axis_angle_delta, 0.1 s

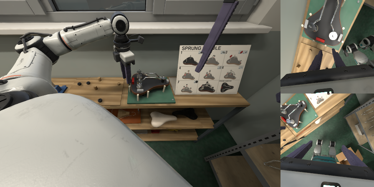R 372 10 352, 0 0 -100, 0 -100 0, 128. L 399 397 137, 2 3 -100, -30 -95 -3, 42. Base. Camera 130 53 467, 51 46 -73, 67 -75 0

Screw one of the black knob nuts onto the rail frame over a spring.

right position: 0.0 0.0 0.0; rotation: -0.69 -0.73 0.03 0.1
left position: -5.2 2.7 -2.6; rotation: -0.07 0.08 0.99 9.6; gripper: 4.0
